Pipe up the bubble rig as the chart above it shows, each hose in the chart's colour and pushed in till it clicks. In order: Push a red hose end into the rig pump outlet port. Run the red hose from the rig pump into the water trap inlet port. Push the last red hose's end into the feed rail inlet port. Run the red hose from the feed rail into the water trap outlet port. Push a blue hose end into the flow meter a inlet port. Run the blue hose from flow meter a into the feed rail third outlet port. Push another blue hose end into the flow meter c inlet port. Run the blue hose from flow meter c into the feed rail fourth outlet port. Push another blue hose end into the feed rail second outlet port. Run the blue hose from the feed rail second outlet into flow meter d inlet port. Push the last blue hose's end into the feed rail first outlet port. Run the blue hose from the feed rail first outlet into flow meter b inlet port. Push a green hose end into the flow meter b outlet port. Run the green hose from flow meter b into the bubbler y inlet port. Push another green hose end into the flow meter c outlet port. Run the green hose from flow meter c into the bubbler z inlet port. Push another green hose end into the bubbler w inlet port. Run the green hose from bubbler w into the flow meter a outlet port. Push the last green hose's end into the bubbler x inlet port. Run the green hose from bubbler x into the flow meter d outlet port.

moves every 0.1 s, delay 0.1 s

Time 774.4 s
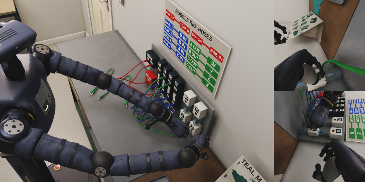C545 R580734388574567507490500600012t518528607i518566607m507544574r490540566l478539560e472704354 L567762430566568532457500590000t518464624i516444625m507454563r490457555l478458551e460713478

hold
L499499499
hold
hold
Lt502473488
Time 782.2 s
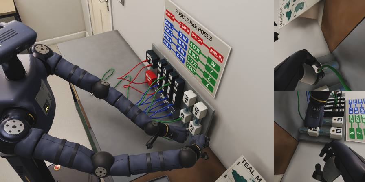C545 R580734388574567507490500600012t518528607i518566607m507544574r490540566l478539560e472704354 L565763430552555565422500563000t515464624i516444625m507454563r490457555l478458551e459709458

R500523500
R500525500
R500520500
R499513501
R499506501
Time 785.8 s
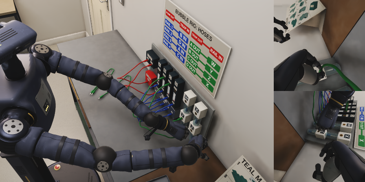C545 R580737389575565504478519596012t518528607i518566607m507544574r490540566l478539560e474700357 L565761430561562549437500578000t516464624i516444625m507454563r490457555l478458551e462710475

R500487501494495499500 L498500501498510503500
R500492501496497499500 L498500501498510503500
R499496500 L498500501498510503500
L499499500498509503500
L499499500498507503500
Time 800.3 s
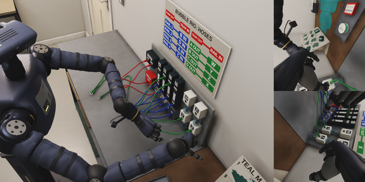C545 R564735388575566497485521597045t515504625i515583626m507544574r490540566l478539560e463717342 L523735413566569528462500592043t515493620i515414621m507456574r490460566l479461560e462703500

R453506505505509500500t500509500i500489500 L467494513498515508500t501490486i501511486
R452505504504510501500t500510500i500488500 L474499517498517508500t501488492i501510493
R452506503504510501500t500509500i500494500 L478502519498517508500t501490497i501510499
R453507502505510500500t500509500i500494500 L479503519499517508500t501490499i500505500
R453507502505510500500t500510500e465523489 L480503519499517509500i501505500
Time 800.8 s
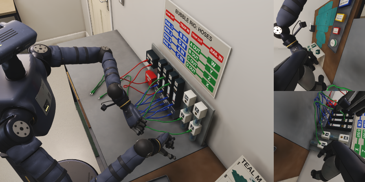C545 R541739390574567490501514599027t515515625i515569626m507544574r490540566l478539560e448729332 L509734420562578508487500599019t517477607i517430608m507456574r490460566l479461560e457699514

R453506502504510500500t500511500e465522493 L480503519500517509500t500503500i501503499l500500499
R453506503504510500500t500506499i500492498r500500499 L480503519500517508500t500497498i502511496m500500498r500499498l501499498
R452507503504510500500i500499500r500501500 L481502519501517508500t500499500i500502500m499500500r500500501l501500500
R452507502504510500500t500503500r500500501 L481502519501517508500t500497500m500500501r500500501l500500501
R454507501504510500500r500500501 L482503518502517508500i499496502
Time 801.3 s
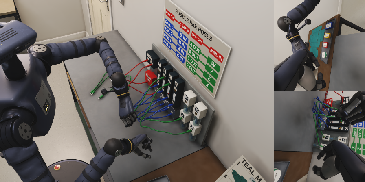C545 R512743390571568481521505598013t515526624i516564626m507544574r490540566l478539560e425742326 L496736430549587489522500598011t517472606i518436607m506456574r490460566l479461560e449690530

R460506501504509500500e464516504 L482504518502517508500
R468505502503507499500 L483503518503517508500
R478503502501505499500 L484504519503518507500
R486502501501503500500 L485504519504518507500
R493502500 L485505519504517506500e499498501
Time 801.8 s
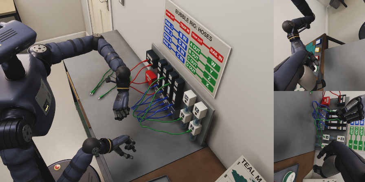C545 R497745390570568476532500595011t516528625i516565626m507544574r490540567l478539560e411747327 L487738438533592481549500587011t517471606i517435608m507456574r490460566l478461560e446691534

L486504518504517506500
R500500500 L486504518504518506500
L486505519505518505500
L487505519505517504500
L487505519505517504500
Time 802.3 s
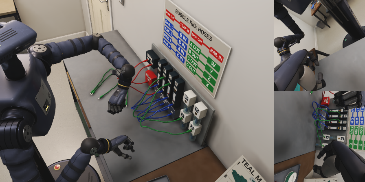C545 R496745390569568476533500594011t516528625i516565626m507544574r490540567l478539560e410747327 L479740448518596480575500567011t517471606i517434608m507456574r490460566l478461560e445691535

L487505519506518504500
L488506519506518504500
L489506519506517503500e504495497
L489506520506517502500
L489505520506518502500
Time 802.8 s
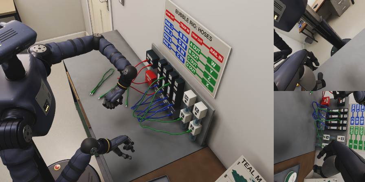C545 R496745390569568476533500594011t516528625i516565626m507544574r490540567l478539560e410748327 L472743459506599486592500539011t517471606i517434608m507456574r490460566l478461560e446690534

L489506520506518502500
L490506520507517501500
L490507520506517501500
L490506520506518501500
L490507520506518500500
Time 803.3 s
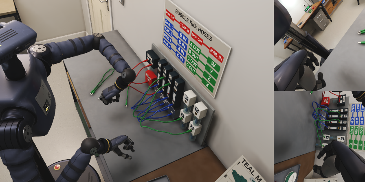C545 R496745390569568476533500594011t516528625i516565626m507544574r490540567l478539560e410748327 L466747470500600495600500507011t517471606i517434608m507456574r490460566l478461560e447689533

L490506520506518500500e501494500
L490507520506518500500e501490501
L490507520506517499500e500485503
L490507520505517498500e500485502
L490506521505518498500e499485503
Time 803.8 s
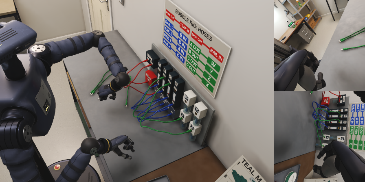C545 R496745390569568476533500594011t516528625i516565626m507544574r490540567l478539560e410747327 L460751481502600506597500474011t517471606i517434608m507456574r490460566l478461560e447686534

L490506520505518498500e499484503
L492506517505515498500e500484502
L493505514504512499500e499490502
L495503510503508499500
L497502506502505499500
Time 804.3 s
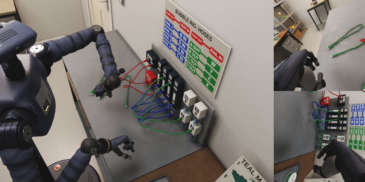C545 R496745390569568476533500594011t516528625i516565626m507544574r490540567l478539560e410748327 L456754491507599512586500448011t517471606i517434608m507456574r490460566l478461560e446678535

L498501503501503500500
L499500501
hold
L500500500
B500500501
B500500510
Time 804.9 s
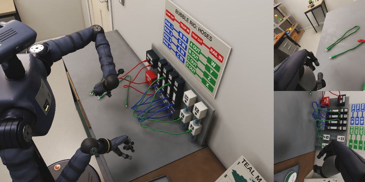C545 R496745390569568476533500594011t516528625i516565626m507544574r490540567l478539560e410747327 L456754492508599513584500445011t517471606i517434608m507456574r490460566l478461560e446678536

B500500527
R500500501 L499500501 B500500546
B500500557
R499499503 B500500560
B500500555
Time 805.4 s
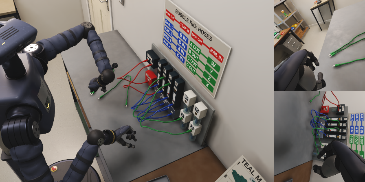C545 R500745408572568486519500598011t516528625i516565626m507544574r490540567l478539560e420747332 L445754503506599514591501457011t517471606i517434608m507456574r490460566l478461560e432678544

B500500543
B500500525
R501500498
R501500498 L501500499
L501500499
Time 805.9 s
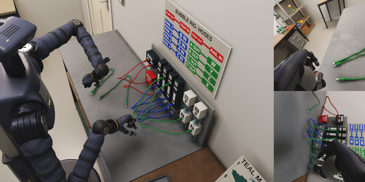C545 R500745422573568494509500600011t516528625i516565626m507544574r490540567l478539560e432747339 L435754510505599515595500468011t517471606i517434608m507456574r490460566l478461560e415678550

hold
hold
hold
L501506501500503500500
L502514501500507500500
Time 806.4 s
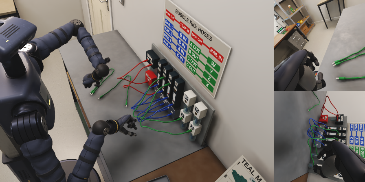C545 R500745421573568494509500600011t516528625i516565626m507544574r490540567l478539560e432747339 L436754510505599515594500467011t517471606i517434608m507456574r490460566l478461560e416678550

L502521502500510500500
L503527503500513500500
L503532504500515500500
L503534504500516500500
L503530504500515499500
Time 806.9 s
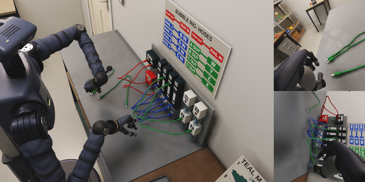C545 R500745421573568494509500600011t516528625i516565626m507544574r490540567l478539560e432747339 L438770512508599513583501444011t517471606i517434608m507456574r490460566l478461560e419686547

L503524503500512499500
L502517502500508500500
L501511501500505500500
L500505501500503500500
L500501500
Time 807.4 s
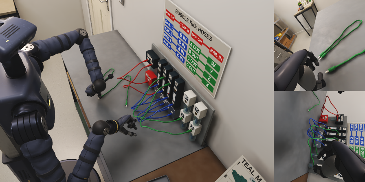C545 R500745421573568494509500600011t516528625i516565626m507544574r490540567l478539560e432747339 L439779513510599512574501433011t517471606i517434608m507456574r490460566l478461560e421690545

hold
hold
L502504503i500501500
L505510506t501497499i501503499m500500499r500500499l500500499
L508516509t501500500i500501500m499500500r500500499
L509519509t501497499i501503499m500500499e503507496
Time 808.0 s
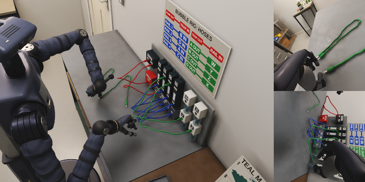C545 R500745421573568494509500600011t516528625i516565626m507544574r490540567l478539560e432747339 L440781514510599512574501433010t517471606i518436608m507456574r490460566l478461560e421690545

L505520506t500500501i500500501m500500501r500500501l501500500e503507496
L502517502e503507496
L500511501
L500506500
hold
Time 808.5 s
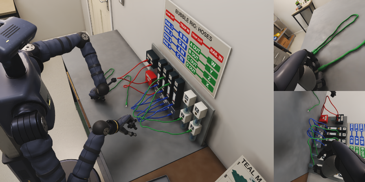C545 R500745421573568494509500600011t516528625i516565626m507544574r490540567l478539560e432747339 L442790517510599512574501433008t518470607i518436608m506456575r490460566l479461559e422694543

hold
Lt500501500
Li500499499
Lt500496500i500504500
Li500505500
Lt500496500i500505500
Li501505500
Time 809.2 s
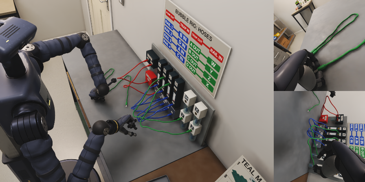C545 R500745421573568494509500600011t516528625i516565626m507544574r490540567l478539560e432747339 L442790517510599512574501433004t518467606i518440608m506456575r490460566l479461559e422695543

Lt500498500i501505500
Lt500502499i500501499
Lt500499498i500502498m500500498r500500498l500500499
Lt501496497i501504497m500500497r500500497l500500497
Lm500500497r500500497
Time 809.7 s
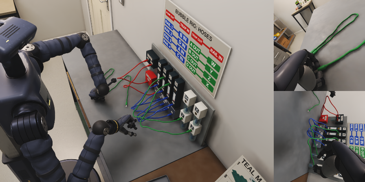C545 R500745421573568494509500600011t516528625i516565626m507544574r490540567l478539560e432747339 L442790517510599512574501433002t518467605i519443607m506456574r490460565l479461559e422695543

Lt500495498i500505498m500500497r500500497l501500497
Lt500496499m500500497r500500497
Li501505498m500500497r500500497l501499498
Lt500495499i501506498m500500497r500500497l500500498
Lt500495498m500500497l500500498
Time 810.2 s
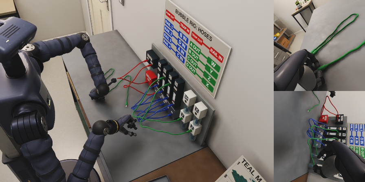C545 R500745421573568494509500600011t516528625i516565626m507544574r490540567l478539560e432747339 L442790517510599512574501433001t518465606i519444608m506456568r490460560l479460554e422695543

L500499500m500500497r500499497l500500498
L500494500
L500487500m500500497l500499499
L500483500r499499499
L500483500
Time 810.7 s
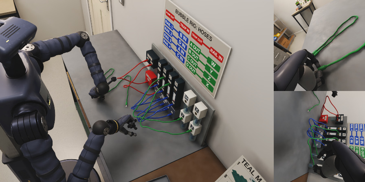C545 R500745421573568494509500600011t516528625i516565626m507544574r490540567l478539560e432747339 L442786517510599512574500433000t518465606i519444608m507456564r490459557l479460552e422693544

L500489500m500499499r500499499l500499499
hold
hold
L500500500r499499499l500499500
L499500499t501493497i501507496r499499500
L497500496500498500500t502488494i503511493m500500501l500500501
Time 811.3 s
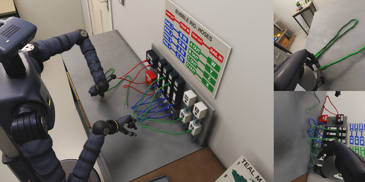C545 R500745421573568494509500600011t516528625i516565626m507544574r490540567l478539560e432747339 L442783517510599512574501433001t518465606i519444608m507455563r490458556l478458551e421690545

L495500492500495500500t502485493i503514491
L493500487500491500500
L491500482500488500500t502485492i503515491l500500499
L489500480500487500500m500500499
L489500480500486500500
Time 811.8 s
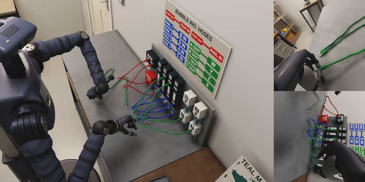C545 R500745421573568494509500600011t516528625i516565626m507544574r490540567l478539560e432747339 L439783510508599513583501444000t518464606i519444608m507455563r490457556l478458551e422693544

L490500479500486500500
L493500478500486500500
L496500478499486500500
L500500477499486500500
L503500477500486500500
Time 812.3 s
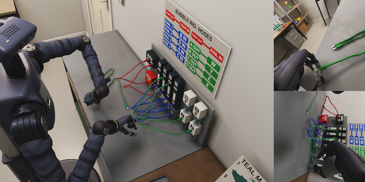C545 R500745421573568494509500600011t516528625i516565626m507544574r490540567l478539560e432747339 L435783499505599515595500468000t518464606i519444608m507455563r490457556l478458551e424697541

L506500476500486500500
L509499476500486500500e511504487
L511499475500486500500
L513499475500486499500
L512499475500486500500
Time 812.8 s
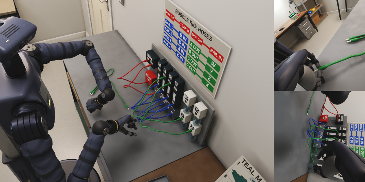C545 R500745421573568494509500600011t516528625i516565626m507544574r490540567l478539560e432747339 L439782486501599516600500493000t518464606i519444608m507455563r490457556l478458551e429701534

L512498476499487500500
L512499476499487500500
L513499477500486499500
L513498477500486499500
L513498478500486500500
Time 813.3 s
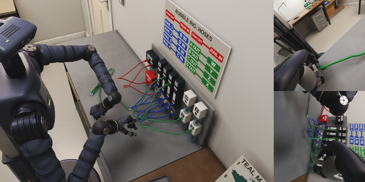C545 R500745421573568494509500600011t516528625i516565626m507544574r490540567l478539560e432747339 L446782473497599516598500519000t518464606i519444608m507455563r490457556l478458551e433705527

L514498479500486500500e507502489
L514498481500486500500e507501489
L514497481500486500500
L514497482499486499500
L514497482499487499500
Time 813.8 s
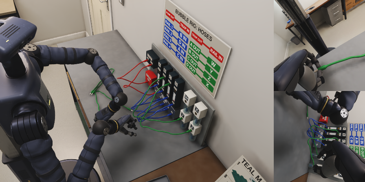C545 R500745421573568494509500600011t516528625i516565626m507544574r490540567l478539560e432747339 L454780461492599514589500546000t518464606i519444608m507455563r490457556l478458551e437707520

L515497483500487500500
L515497483500486500500
L515497483500486500500
L515497484500486500500
L514497485500487499500e504499493
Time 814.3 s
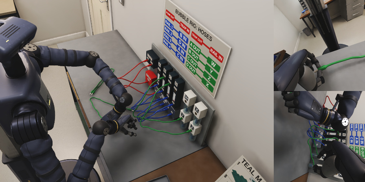C545 R500745421573568494509500600011t516528625i516565626m507544574r490540567l478539560e432747339 L462779452489599512574501567000t518464606i519444608m507455563r490457556l478458551e439708515

L512498486500488499500e504498494
L509498489500491500500
L506498493500494500500
L503499497
L501500499
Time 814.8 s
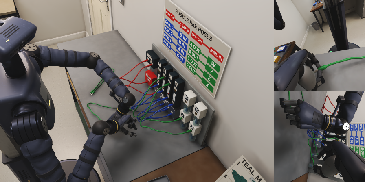C545 R500745421573568494509500600011t516528625i516565626m507544574r490540567l478539560e431747339 L467778447487599510563500577000t518464606i519444608m507455563r490457556l478458551e440708513

hold
hold
L498495504
L495489508500499500500
L491481514
R499500501 L489476518500498500500
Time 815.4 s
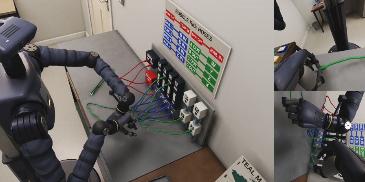C545 R500745421573568494509500600011t516528625i516565626m507544574r490540567l478539560e431747339 L466776448488599510563500578000t518464606i519444608m507455563r490457556l478458551e439707516

R494503501 L488473520
R487507501 L487473520500498500500e489483527
R478511500500499500500 L487472520
R471515501 L487473520500498501500
R467517502500499500500 L491477519500496501500
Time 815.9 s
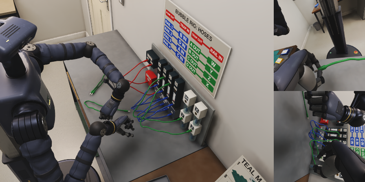C545 R494749421573568494508500600011t516528625i516565626m507544574r490540567l478539560e423748337 L459760460488599509560500580000t518464606i519445608m507455563r490457556l478458551e432698532

R467518503500498500500 L496486517500493501500
R467518506 L505501510500490500500
R468517510 L512515502500488500500
R470515515 L516522497500487501500
R471514519500501500500 L517524496500487501500
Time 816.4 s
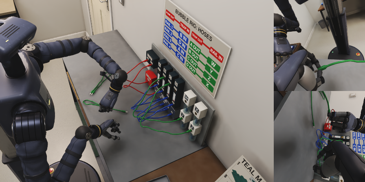C545 R478757424573568496506500600011t516528625i516565626m507544574r490540567l478539560e409750336 L459758465487599507548500587000t518464606i519445608m507455563r490457556l478458551e428698537

R474512524500502500500 L517524496500487500500e502509494
R477509529500502500500 L516523497500487499500
R481506533500503500500 L516521497500488499500
R484504535500503501500e488509538 L514520497500490499500
R488502536500503501500e504509535 L511515498500492500500
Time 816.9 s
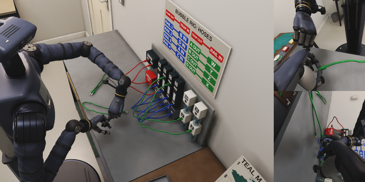C545 R464763438573568493510500600011t516528625i516565626m507544574r490540567l478539560e395754351 L468771463484599504527500596000t518464606i519445608m507455563r490457556l478458551e428704533

R491500537500504500500e517508531 L507510499500494500500
R493499535500504500500e522507529 L504504499
R493499532500503500500e516505528
R494500524500502500500
R496499516
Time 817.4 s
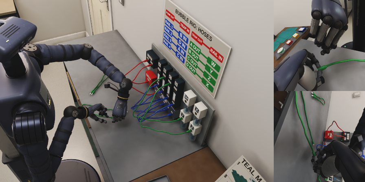C545 R459763456572568488516500599011t516528625i516565626m507544574r490540567l478539560e400758368 L472776462484599503518500598000t518464606i519445608m507455563r490457556l478458551e429706532

R498499507
R500500502500500500500
hold
hold
R503503502500500499500
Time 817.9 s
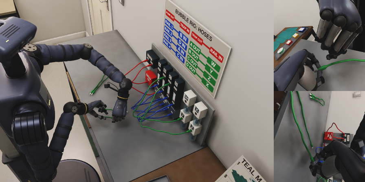C545 R458763461572568487517500598011t516528625i516565626m507544574r490540567l478539560e400758373 L472775462484599503518500598000t518464606i519445608m507455563r490457556l478458551e429706532

R506507504500500497500
R511511508499500495500 Lt503485492i503515490
R515514510499500494500
R515515508
R512515503500500498500
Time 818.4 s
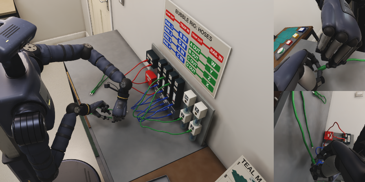C545 R463767464576563486518500598011t516528625i516565626m507544574r490540567l478539560e403759374 L472775462484599503518500598000t518464606i519445608m507455563r490457556l478458551e429706532

R507511500
R504507499500500499500
hold
hold
hold
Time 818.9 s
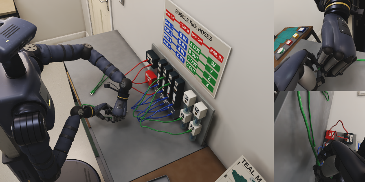C545 R467772465578561486518500598011t516528625i516565626m507544574r490540567l478539560e405759373 L472775462484599503518500598000t518464606i519445608m507455563r490457556l478458551e429706532

Rt499506500i500494500
hold
Rt500506500i501493500
Rt500506500i501493500
Rt500501500i501493500
Rt500504499i500496499
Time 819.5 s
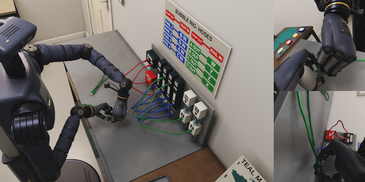C545 R466772464578561486518500598002t515534625i516558627m507544574r490540567l478539560e404759373 L472775462484599503518500598000t518464606i519445608m507455563r490457556l478458551e429706532

Rt500509497i501493497m500500499r500500498l501501499
Rt501514495i502490495m500500497r500500497l501500497
Rt501515495i502490495r500500497l501500497
Rm500500497r500500497
Rt501512496m500500497r500500497l501500497
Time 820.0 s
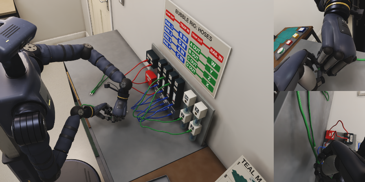C545 R466772464578561486518500598000t515535625i516556626m507544571r490540564l479539557e405759373 L472775462484599503518500598000t519464606i519445608m507455563r490457556l478458551e429706532

Rm500500497r500500497 L500500499
hold
Rm500500497r500500497l500500498
hold
hold
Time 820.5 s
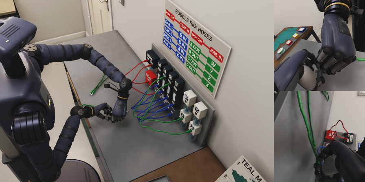C545 R467772464578561486518500598000t516535624i516556626m507544567r491540560l479539554e405759373 L472775462484599503518500598000t519464606i519445608m507455563r490457556l478458551e429706532

Rt502519493i503482493m500501498r499501499l500501499
Rt503528488i505473487
Rt503529487m500500498r500501499
Ri504473486r500501499l500501499
Rm500500499
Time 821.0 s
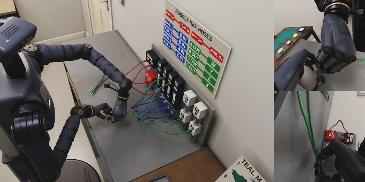C545 R467772464578561486518500598000t516535624i516555625m507545564r490541558l479540552e405759373 L472775462484599502518500598000t519465606i519445608m507455563r490457556l478458551e429706532

Rr500501499l500501499
Rt502522492i503479491
Rt501508498i501493498
Rt500499500i499501500r500499501l500499501
Rt500498500i499502500
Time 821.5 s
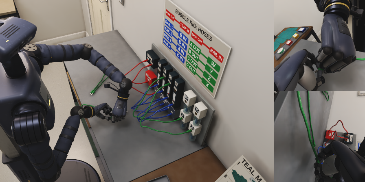C545 R467772464578561486518500598000t516535625i518556626m507545563r490542557l478541551e405759373 L472775462484599502518500598000t519465606i519445608m507455563r490457556l478458551e429706532

Rt500497499i499503499
Rt500497499i499504499
Rt499494500i498507500m500500502r500500502l500500503
Rt499496500i499506500m500497505r500501505l501499503
Rt499499500m500498506
